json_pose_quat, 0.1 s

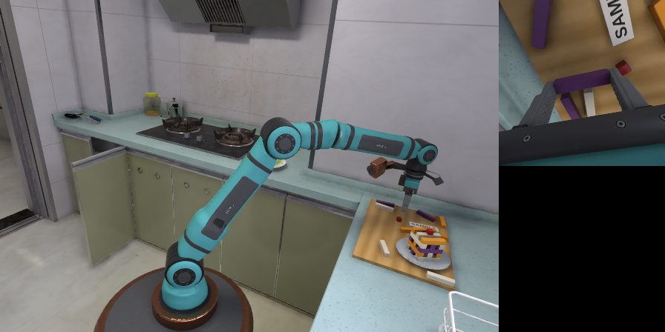R 548 -723 444, -1 0 -100, -99 11 1, 71. Base. Camera -697 -561 1030, 85 36 -39, 41 -91 6
{"arm": {"position": [0.548, -0.723, 0.444], "rotation": [0.002, 0.668, -0.744, -0.003], "gripper": 0.071}, "base": [0.000, 0.000, 0.000]}

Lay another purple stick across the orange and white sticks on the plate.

{"arm": {"position": [0.548, -0.719, 0.446], "gripper": 0.069}}
